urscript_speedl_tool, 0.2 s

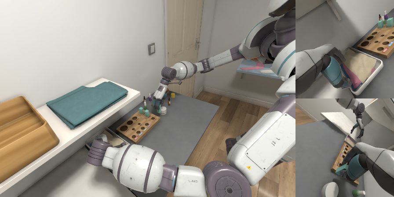R 27 635 812, -13 99 5, -64 -5 -77, 19, tips 22 37 153, 30 76 154, 6 77 154. L -294 660 473, -10 98 17, 50 20 -84, 74, tips 21 -10 153, 30 -105 155, 5 -105 154. Base. Camera 755, -5 57 82, 100 9 0

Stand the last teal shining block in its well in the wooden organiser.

speedl(in_tool([-0.032, 0.119, 0.032, 0.01, -0.02, 0.04]), a=5) # right
rq_move(246) # right
set_thumb([0.000, 0.000, 0.000]) # right
set_index([0.000, 0.000, 0.000]) # right
set_middle([0.000, 0.000, 0.000]) # right
speedl(in_tool([0.000, 0.000, 0.000, 0.00, 0.00, 0.00]), a=5) # left
rq_move(95) # left
set_thumb([0.000, 0.000, 0.000]) # left
set_index([0.000, 0.000, 0.000]) # left
set_middle([0.000, 0.000, 0.000]) # left
set_base([0.000, 0.000, 0.00])
